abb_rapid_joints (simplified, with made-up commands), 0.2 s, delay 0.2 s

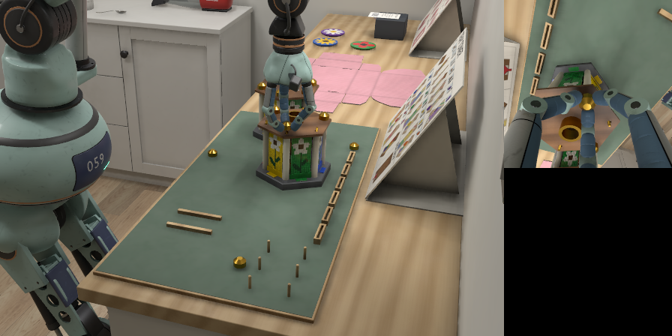R joints -7 26 102 -1 44 -167, 483 58 153, 0 0 -100, -99 11 0, 16, tips 0 -17 146, 13 7 146, -14 8 146. Torso joints 286. Base. Camera 767 -1017 634, -28 84 -46, 95 32 0
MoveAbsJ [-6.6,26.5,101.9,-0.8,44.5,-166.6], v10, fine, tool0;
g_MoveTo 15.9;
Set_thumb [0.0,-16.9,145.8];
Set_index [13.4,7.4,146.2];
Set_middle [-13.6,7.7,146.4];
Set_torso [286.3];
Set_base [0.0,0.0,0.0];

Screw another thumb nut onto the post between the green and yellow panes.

MoveAbsJ [-6.6,27.3,102.1,-0.9,43.3,-135.6], v20, fine, tool0;
g_MoveTo 1.0;
Set_thumb [0.0,-7.6,141.1];
Set_index [1.5,1.4,140.2];
Set_middle [-1.6,0.8,140.3];
Set_base [-0.1,0.2,0.0];
